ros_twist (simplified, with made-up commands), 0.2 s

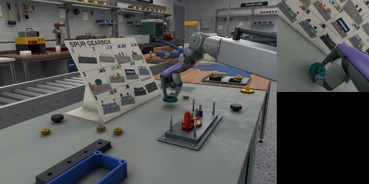R 836 20 896, 0 0 -100, 94 35 0, 8, tips 15 25 122, 16 64 122, 7 32 72, -8 28 66, -17 31 58. Base. Camera 218 649 1137, 77 -59 -25, -61 -79 -2

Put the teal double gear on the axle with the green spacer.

twist: {linear: {x: -0.145, y: 0.063, z: 0.141}, angular: {x: 0.00, y: 0.00, z: 0.00}}
gripper: {position: 0.000}
thumb: {thumb_x: 0.000, thumb_y: 0.000, thumb_z: 0.000}
index: {index_x: 0.000, index_y: -0.006, index_z: -0.001}
middle: {middle_x: 0.000, middle_y: 0.001, middle_z: -0.006}
ring: {ring_x: 0.001, ring_y: 0.001, ring_z: -0.008}
little: {little_x: 0.000, little_y: 0.000, little_z: 0.000}
cmd_vel: {linear: {x: 0.000, y: 0.000}, angular: {z: 0.00}}
